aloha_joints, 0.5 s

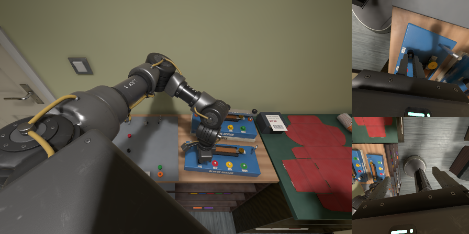R joints 153 42 -119 129 -75 45 -152, 371 -290 1365, 0 0 -100, -61 -79 0, 110. L joints 78 24 -109 106 -69 -17 122, 436 166 936, 0 0 -100, 77 64 0, 14. Torso joints 902. Head 40 49. Camera 111 50 1595, 51 42 -75, 64 -77 0
[1.370, 0.411, -1.909, 1.856, -1.213, -0.293, 2.121, 0.13, 2.679, 0.732, -2.078, 2.253, -1.310, 0.788, -2.644, 1.00, 0.902, 0.691, 0.851]

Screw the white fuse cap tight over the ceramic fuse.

[1.548, 0.628, -1.970, 2.154, -1.227, -0.235, 2.197, 0.35, 2.679, 0.728, -2.077, 2.250, -1.310, 0.791, -2.644, 1.00, 0.901, 0.690, 0.851]
